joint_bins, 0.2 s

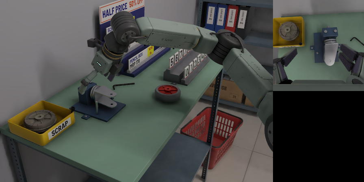R joints 74 104 -72 101 -99 88 57, 779 -227 120, 46 -24 -86, -47 -88 0, 120. Torso joints 573. Base. Camera 563 602 559, 8 -87 -48, -100 -9 0

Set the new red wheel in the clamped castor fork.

152 125 136 146 134 131 126 255 128 128 128 128
